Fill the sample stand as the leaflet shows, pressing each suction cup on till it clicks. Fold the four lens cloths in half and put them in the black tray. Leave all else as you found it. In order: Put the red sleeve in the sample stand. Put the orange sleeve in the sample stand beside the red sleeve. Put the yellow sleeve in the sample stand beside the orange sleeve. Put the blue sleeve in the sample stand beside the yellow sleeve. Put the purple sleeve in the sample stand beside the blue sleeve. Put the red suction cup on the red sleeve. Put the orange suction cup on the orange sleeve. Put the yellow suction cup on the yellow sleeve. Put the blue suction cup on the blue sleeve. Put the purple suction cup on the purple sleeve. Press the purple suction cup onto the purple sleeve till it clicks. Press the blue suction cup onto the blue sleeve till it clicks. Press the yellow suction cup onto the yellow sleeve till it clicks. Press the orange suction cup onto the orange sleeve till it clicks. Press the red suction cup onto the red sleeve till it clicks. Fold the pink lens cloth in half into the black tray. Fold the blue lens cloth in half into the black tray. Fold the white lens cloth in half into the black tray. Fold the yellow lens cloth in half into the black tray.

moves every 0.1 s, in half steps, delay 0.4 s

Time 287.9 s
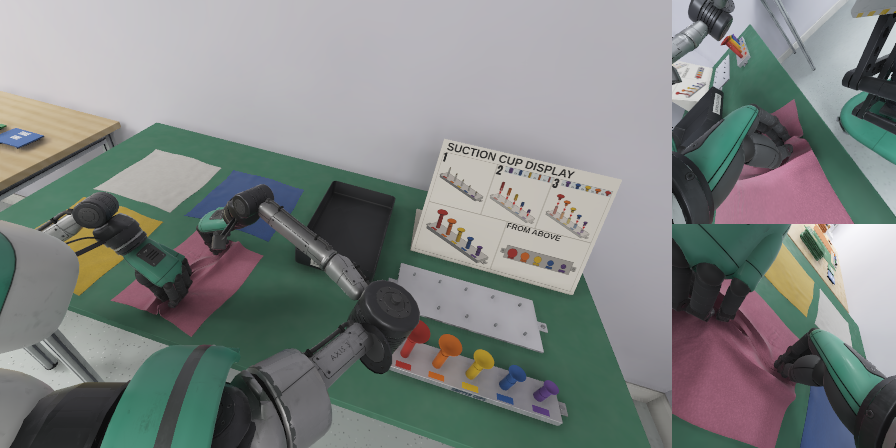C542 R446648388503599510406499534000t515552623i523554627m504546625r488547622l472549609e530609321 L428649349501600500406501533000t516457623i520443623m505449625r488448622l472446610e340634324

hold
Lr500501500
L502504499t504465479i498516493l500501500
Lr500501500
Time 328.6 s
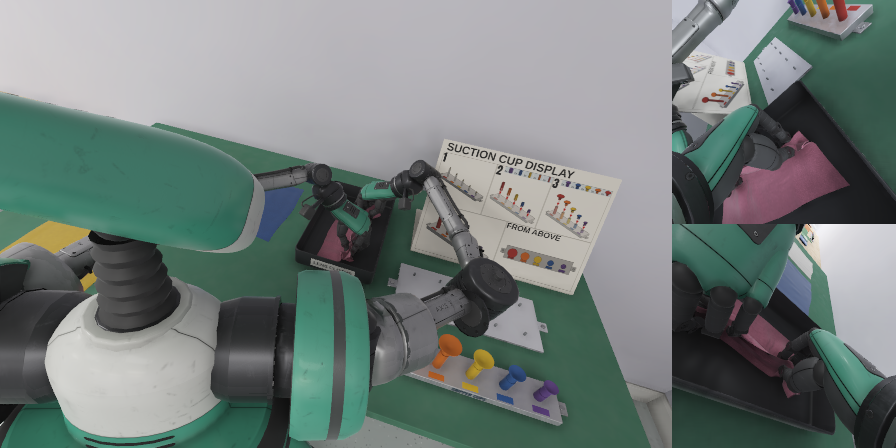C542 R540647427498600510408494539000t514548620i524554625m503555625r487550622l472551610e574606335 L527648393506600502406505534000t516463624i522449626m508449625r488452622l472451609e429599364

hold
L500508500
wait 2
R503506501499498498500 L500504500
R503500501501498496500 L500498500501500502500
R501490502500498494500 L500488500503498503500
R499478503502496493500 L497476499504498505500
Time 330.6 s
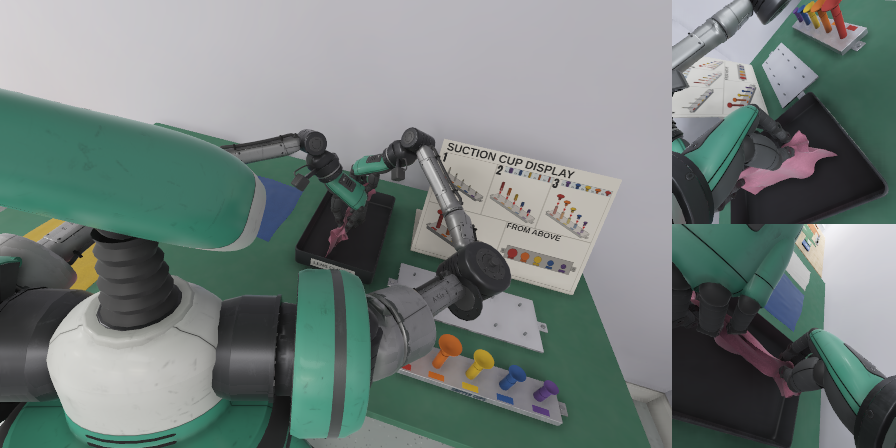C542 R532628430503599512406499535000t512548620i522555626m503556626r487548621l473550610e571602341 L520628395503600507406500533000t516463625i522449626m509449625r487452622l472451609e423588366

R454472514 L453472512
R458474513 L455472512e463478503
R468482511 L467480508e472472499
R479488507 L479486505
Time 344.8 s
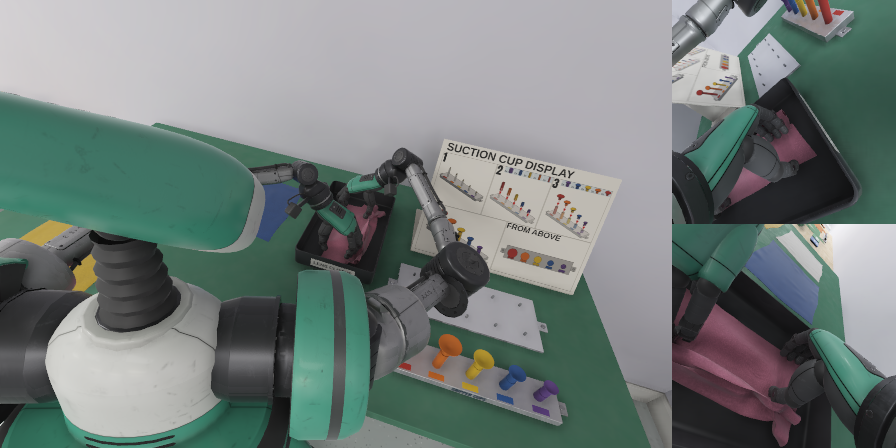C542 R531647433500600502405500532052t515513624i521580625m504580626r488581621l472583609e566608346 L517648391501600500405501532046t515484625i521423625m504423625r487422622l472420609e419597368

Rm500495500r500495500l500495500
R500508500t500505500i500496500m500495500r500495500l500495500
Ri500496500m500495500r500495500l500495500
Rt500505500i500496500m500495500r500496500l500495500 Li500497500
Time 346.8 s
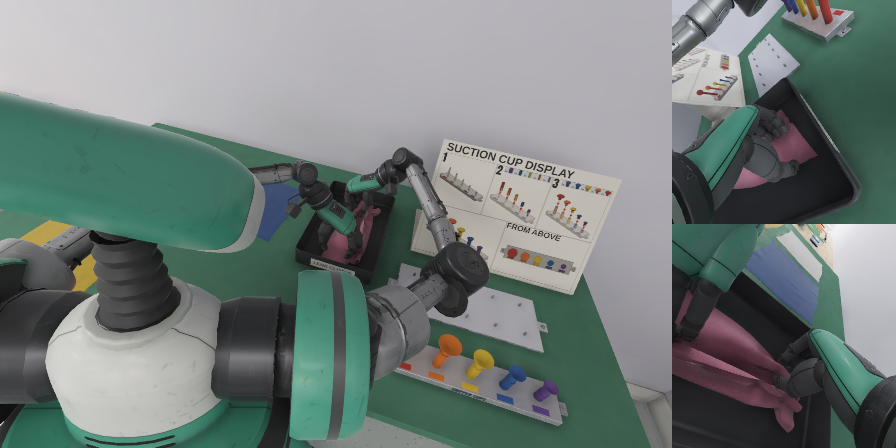C542 R532647432500600502405500532004t514532625i521553626m504549626r488551622l472551609e567608346 L517648391501600500405501532046t515484625i521423625m504423625r487422622l472420609e419597368

Rt506544476i497478488m502487492 L501510502
Rt506544476 Lt500497500i500501500m500503500r500503500l500501500
Lt500495500i500505500m500505500r500505500l500504500
L500508500t500495500r500505500
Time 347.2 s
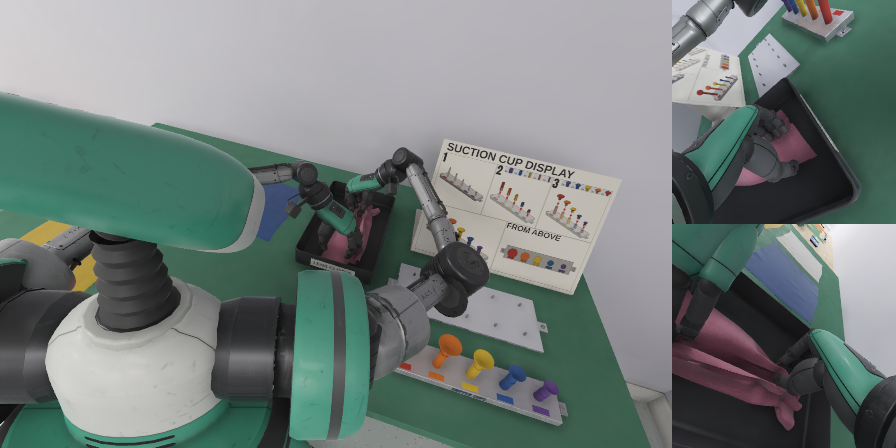C542 R532647433500600502405500532000t515533625i521550625m504548626r488547622l472549609e566608346 L517647391501600500405501532046t515484625i521423625m504423625r487422622l472420609e419597368

Lt500495500i500505500m500505500r500505500l500504500
R500510500 L499508503t500496500i500505500m500505500r500506500l500504500
Lt500496500i500505500m500505500r500505500l500504500
Lt500495500i500505500m500505500r500506500l500504500
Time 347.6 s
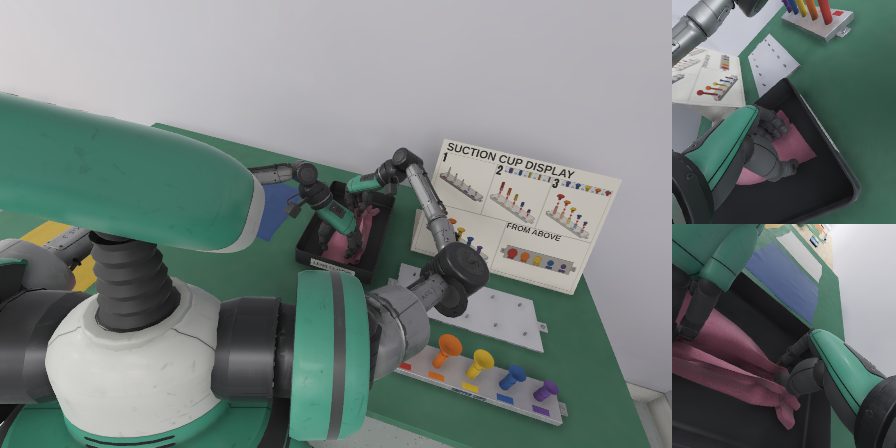C542 R532647433500600502405499532000t515536624i521550625m503549626r488547622l472549609e566608346 L517648391501600500405501532042t515481625i521424625m504425625r487425622l472422609e419597368

L499510503t500495500i500505500m500505500r500506500l500505500
Lt500495500i500505500m500505500r500506500l500505500
Lt500495500i500505500m500505500r500506500l500505500
L497508503t500495500i500505500m500505500r500506500l500506500
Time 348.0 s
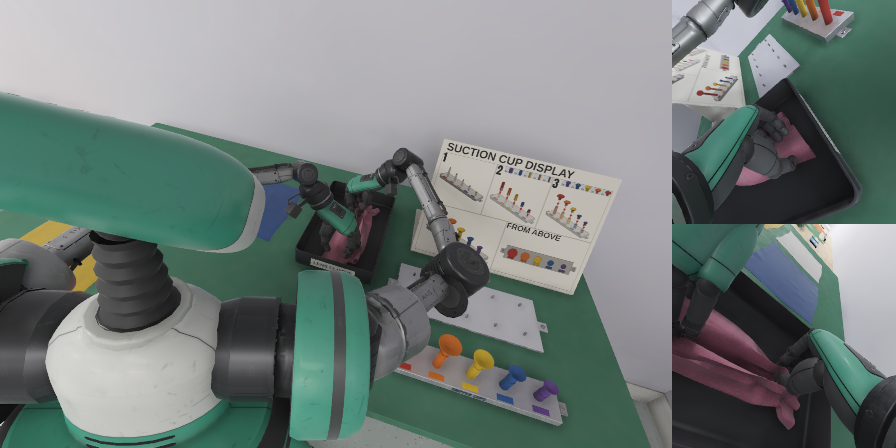C542 R532647432500600502405499532000t515536624i521550625m502549626r488547622l472549609e567608346 L517647391501600500405501532032t515476625i521428625m504432625r487432622l472427609e419597368

Lt500495500i500505500m500505500r500506500l500506500
Lt500495500i500505500m500505500r500506500l500506500
Lt500495500i500505500m500505500r500506500l500506500
Lt500494500i500505500m500505500r500506500l500506500
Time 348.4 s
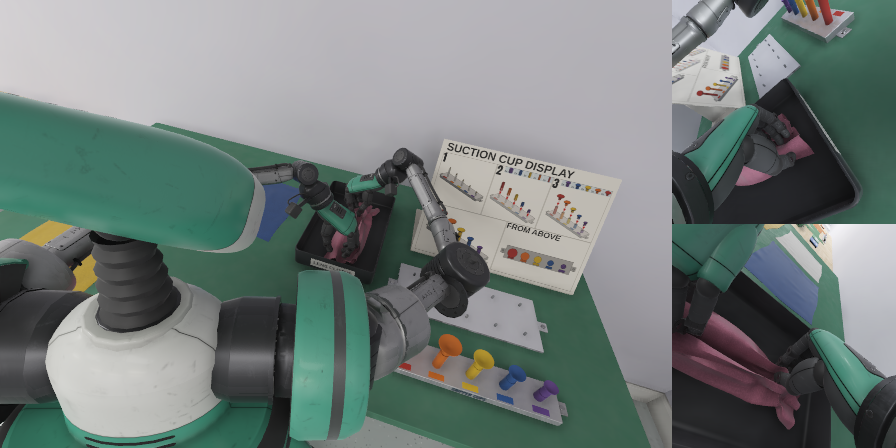C542 R532647432500600502405499532000t515536624i521550625m502549626r488547622l472549609e567608346 L517647391501600500405501532020t515470625i521432625m504438625r487439622l472433610e419597368

Lt500494499i500505500m500506499r500506499l500506500
Lt500492499i500505500m500507499l501506500
Lt499497499i500506500m500503499l501506500
Li500506500
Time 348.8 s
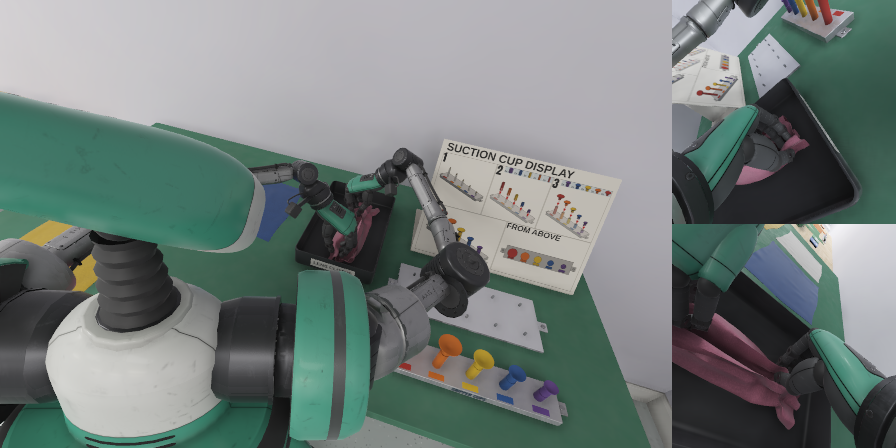C542 R532647433500600502405499532000t515536624i521550625m502549626r488547622l472549609e567608346 L517647391501600500405501532010t515465625i521437625m504443626r487447622l472441610e419597368

Li500507499
Lt501482494i500508497m501506498r500499500l500500499
Lt504467485i499514493m501510495
Lt506457475i499520489m501513493
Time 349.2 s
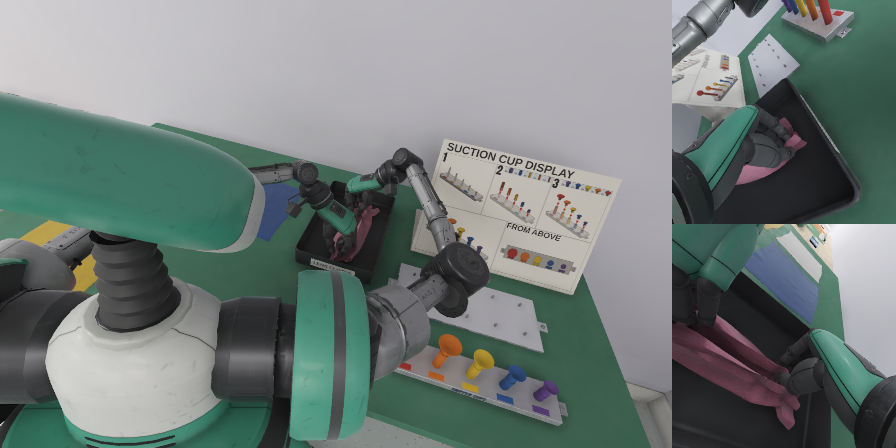C542 R532647432500600502405499532000t515536624i521550625m502549626r488547622l472549609e567608346 L517647391501600500405501532002t516462625i521442626m504447626r487453621l472449610e419597368

hold
L501508502t506459476
hold
Lm502514493
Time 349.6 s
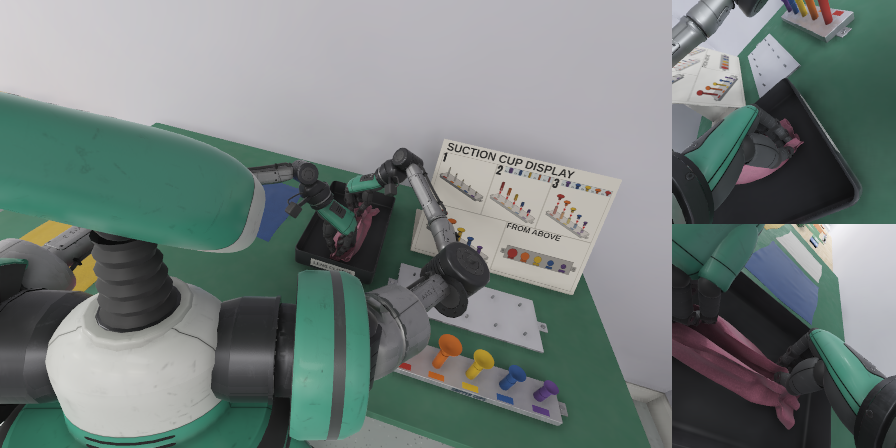C542 R531647433500600502405499532000t515536624i521550625m502549626r488547622l472549609e567608346 L517647391501600500405501532000t515461625i521445626m504447626r487452621l473451609e419597368

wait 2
L501508502500500500500
L499508503499500498500
R502510499501500502500
L499510503497500499500
R503510501499500503500
R501510502499500503500
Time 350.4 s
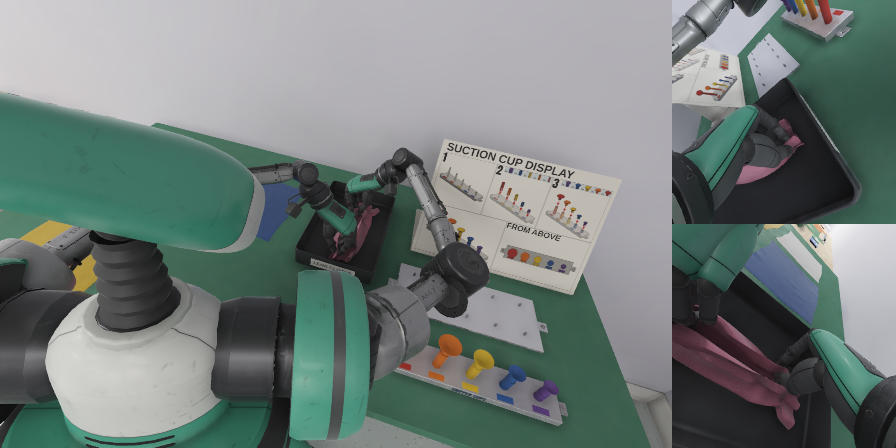C542 R531647433500600502405499532000t515536624i521550625m502549626r488547622l472549609e567608346 L517647391501600500405501532000t514459624i519444625m503446626r487451621l473450609e419597368

L501508502499500498500
R502510499501500502500
hold
R501510502499500503500 L498508501497500499500
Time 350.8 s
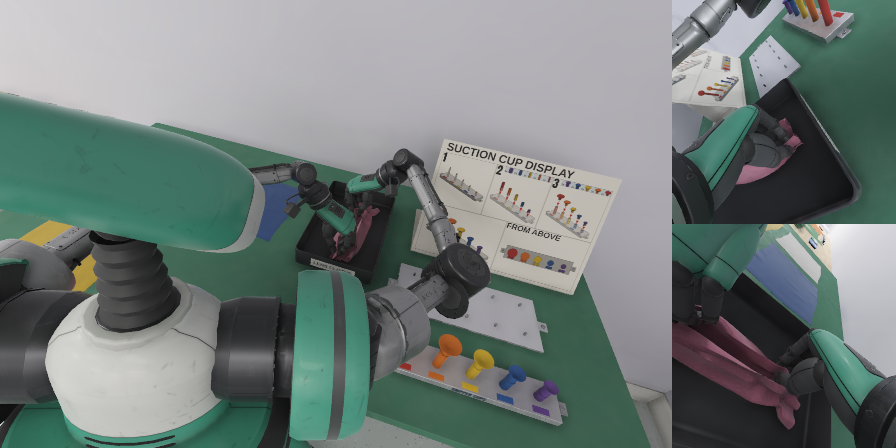C542 R532647432499600503405498532000t515536624i521550625m502549626r488547622l472549609e567608345 L517647391503600499405503532000t514459624i519444625m503446626r487451621l473450609e418598368

R501510502499500503500
hold
hold
hold
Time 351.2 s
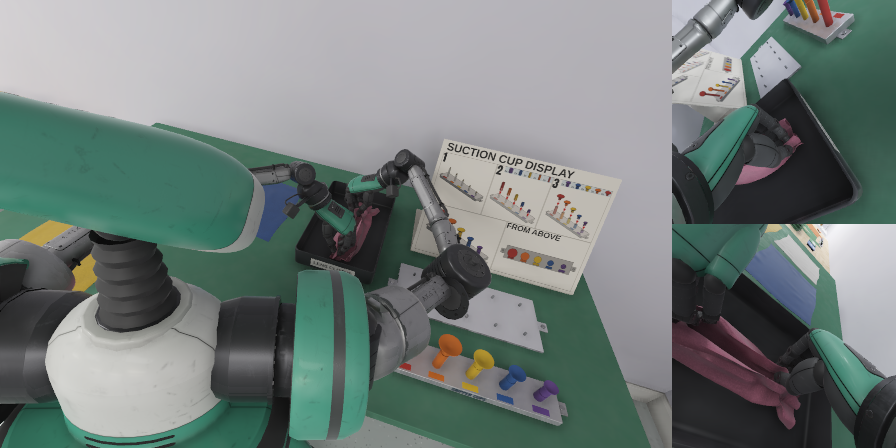C542 R532647432498600503405497532000t515536624i521550625m502549626r488547622l472549609e567609345 L517647391504600499405504532000t514459624i519444625m503446626r487451621l473450609e418598368

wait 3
R500506500502500499500 L501504502501500502500
R500498500503500497500 L500496500503500503500
R497486499504500494500 L500484500507500502500r500501500
R496472499506500494500i497477488 L498470501510500503500
R493460498506500494500 L497458499510500503500
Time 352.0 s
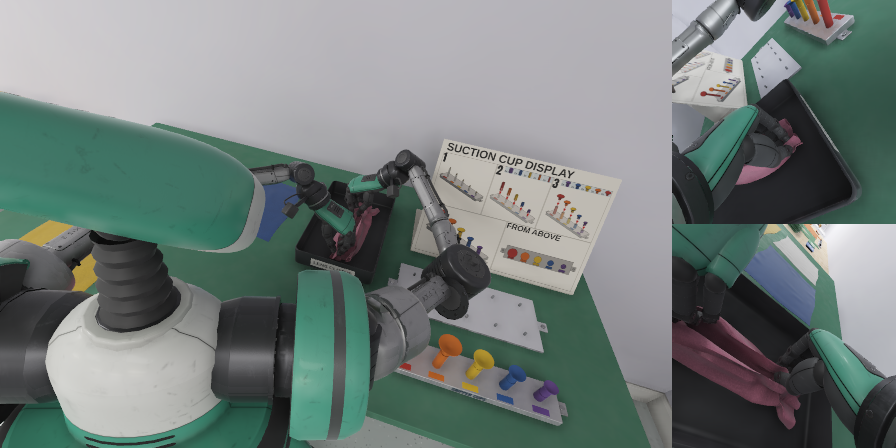C542 R532647433496600503405496532000t515536624i521550625m502549626r488547622l472549609e567609345 L517647391505600499405505532000t514459624i519444625m503446626r487451621l473450609e417599368

R493452498506500494500 L497452497510500503500
R490444501505500496500 L491444499
R485436505 L486436503e487462500
R481432507 L482430504
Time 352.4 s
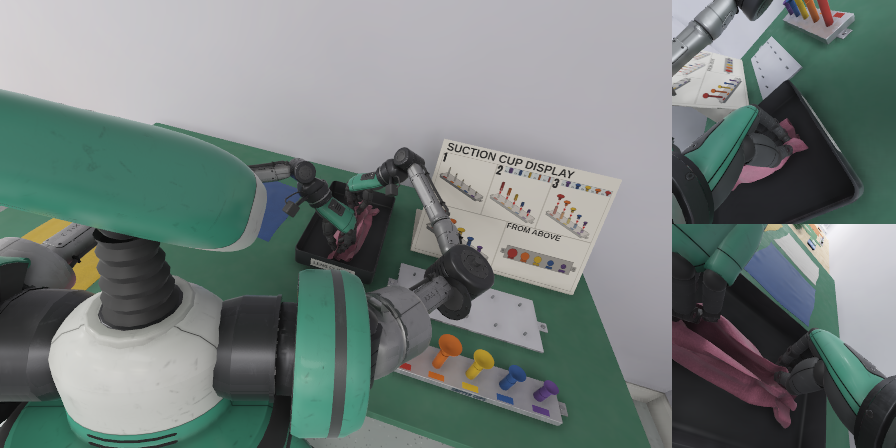C542 R531645433500600506405498532000t515537624i521550625m502549626r488547622l472549609e568608344 L517645392503600503405502532000t515459624i519444625m503446626r487452622l473450609e417596368

R480430505 L480430505500500500500
R479428505 L480428505e490452495
R479428505 L480428505i501522489e489450493
R479428505 L480426505e491458493
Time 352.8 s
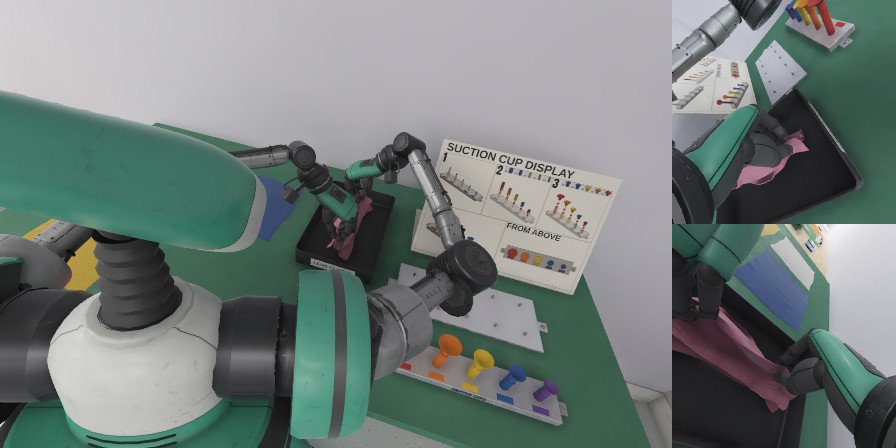C542 R529633433503600510405499532000t515537624i521550626m502549626r488547622l472549609e568605345 L515633392502600508405499532000t515458624i519444625m503446626r487452622l473450609e415589368

R480432505499500498500 L480430505e492458490
R481430507 L480428505e491452486
R479430505 L479428505e496460489
R479432505 L480430505e497470491
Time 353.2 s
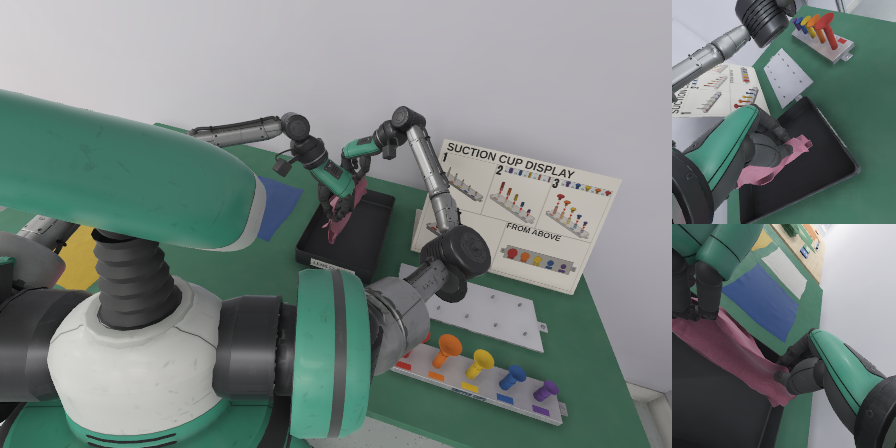C542 R525618435502600510405499532000t515537624i521550626m502549626r488547622l472549609e565600350 L511618393502600508405499532000t515458624i519444625m503446626r487452622l473450609e412580368

R481436507 L482436504
R487452505 L486450503
R492470501 L490470501e501480491
R496484501
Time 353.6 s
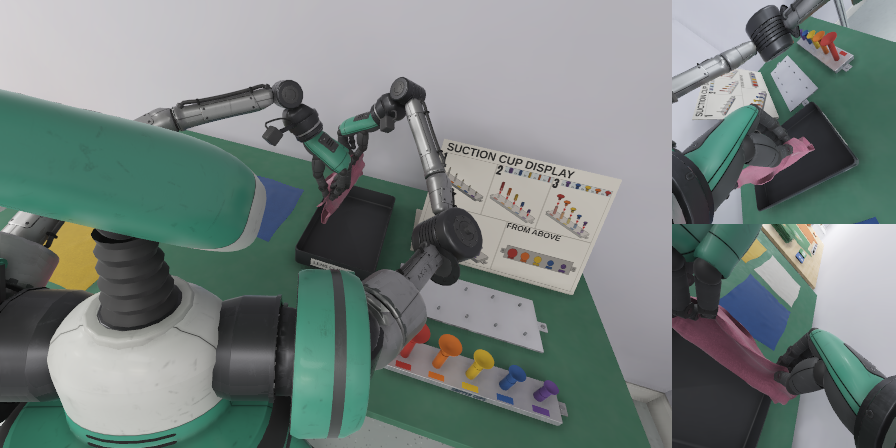C542 R521604436503600509405500532000t515537624i521550626m502549626r488547622l472549609e560593355 L507604394502600508405499532000t515458624i519444625m503446626r487452622l473450609e411571366

hold
L500498500
L499498498
hold
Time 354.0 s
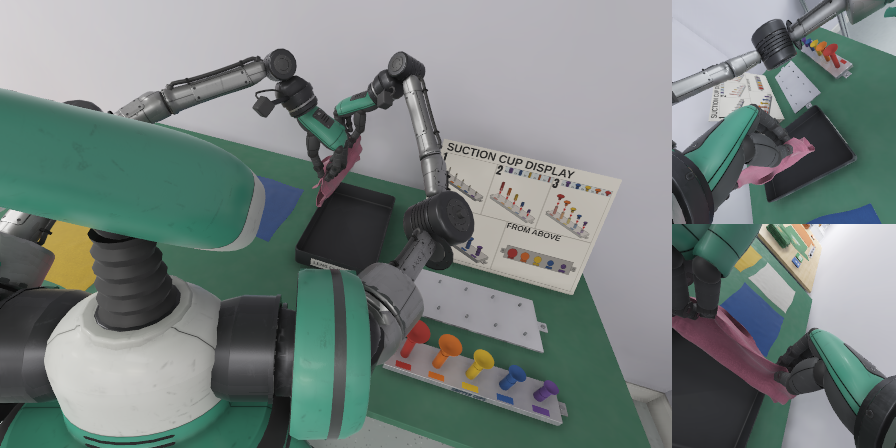C542 R518594437503600509405500532000t515537624i521550626m502549626r488547622l472549609e555588358 L504593395502600508405499533000t515458624i519444625m503446626r487452622l473450609e411566364

hold
hold
hold
hold
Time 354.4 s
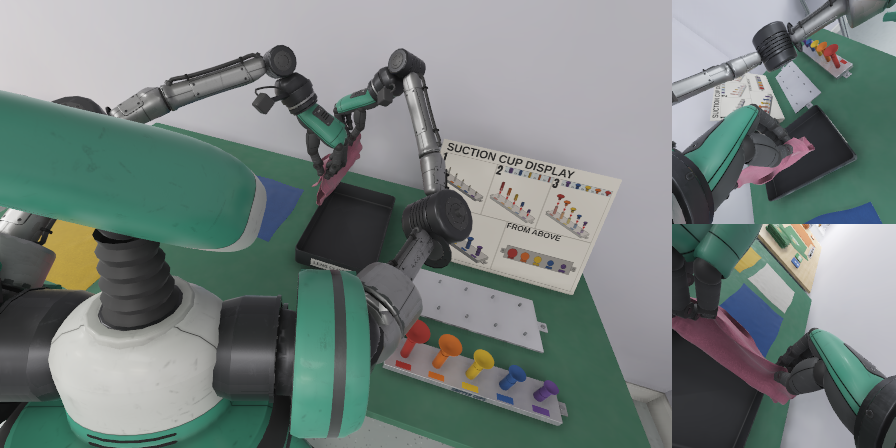C542 R518593437503600509405500532000t515537624i521550626m502549626r488547622l472549609e555588359 L504593395501600508405499532000t515458624i519444625m503446626r487452622l473450609e411566363

hold
B494505500
B485513500
B474523500
B466530501
B459535501
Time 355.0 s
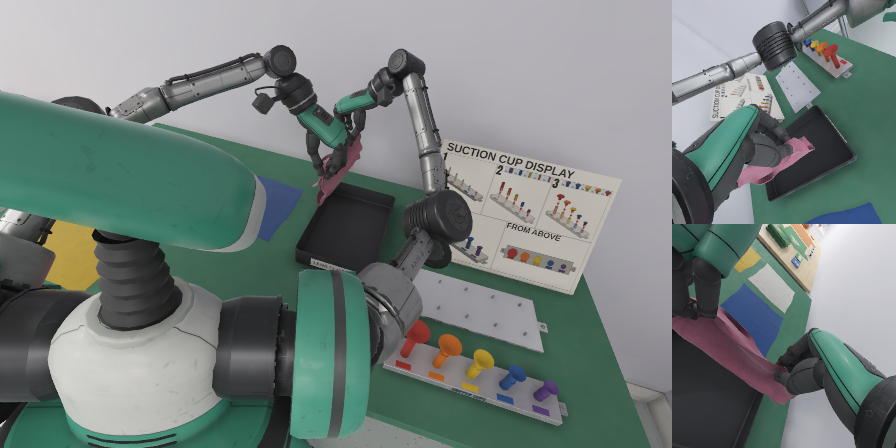C542 R518593437503600509405500532000t515537624i521550626m502549626r488547622l472549609e555588359 L504593395501600507405499532000t515458624i519444625m503446626r487452622l473450609e411566363

B457537500
B458537500
B462533500
B469527500
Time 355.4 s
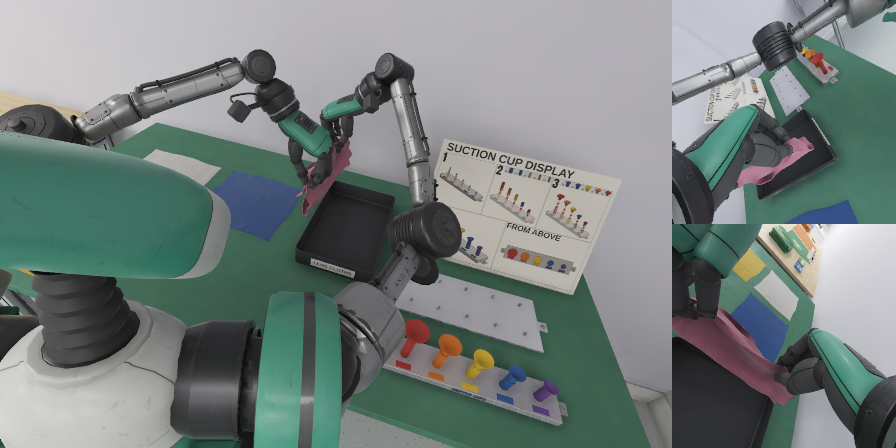C542 R508593425503600509405500532000t515537624i521550626m502549626r488547622l472549609e547588349 L494593384501600507405499532000t515458624i519444625m503446626r487452622l473450609e403566354

B479518500
B490509500
hold
hold
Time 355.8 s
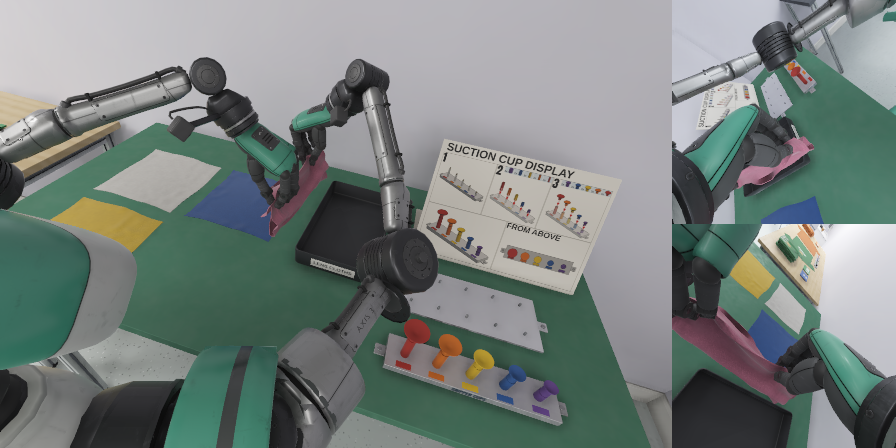C542 R494593408503600509405500532000t515537624i521550626m502549626r488547622l472549609e532588332 L480592366502600508405499532000t515458624i519444625m503446626r487452622l473450609e389566336

hold
hold
hold
hold
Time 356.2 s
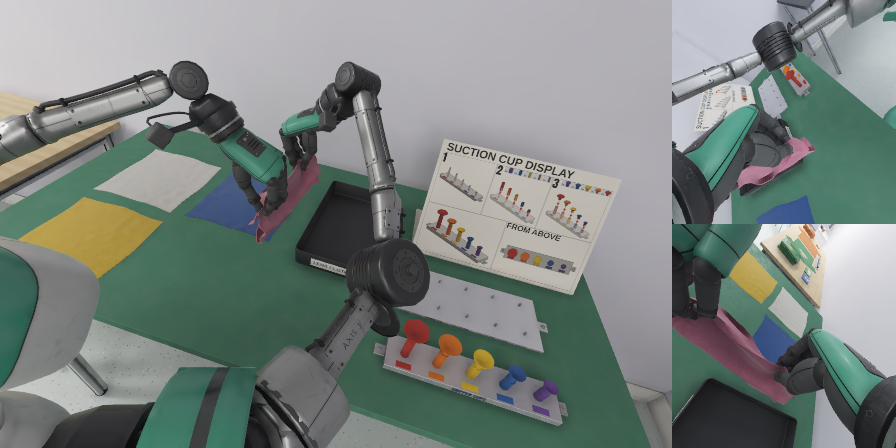C542 R491593404503600509405500532000t515537624i521550626m502549626r488547622l472549609e528588326 L477593363502600508405499532000t515458624i519444625m503446626r487452622l473450609e384566330

hold
hold
hold
hold
